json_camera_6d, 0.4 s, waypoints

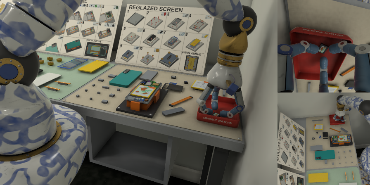R 219 59 625, -7 90 43, -77 -33 55, 25, tips 0 -20 132, 18 10 133, -17 10 132. Base. Camera 324, 3 -91 -42
{"arm": {"position": [0.219, 0.059, 0.625], "rotation": [-0.639, 0.291, -0.712, -0.766, -0.331, 0.552], "gripper": 0.025, "thumb": [0.000, -0.020, 0.132], "index": [0.018, 0.010, 0.133], "middle": [-0.017, 0.010, 0.132]}, "base": [0.000, 0.000, 0.000]}

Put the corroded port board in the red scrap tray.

{"arm": {"position": [0.219, 0.053, 0.622], "rotation": [-0.639, 0.291, -0.712, -0.766, -0.331, 0.551], "gripper": 0.025, "thumb": [0.000, -0.020, 0.133], "index": [0.018, 0.010, 0.133], "middle": [-0.017, 0.009, 0.132]}, "base": [0.000, 0.000, 0.000]}
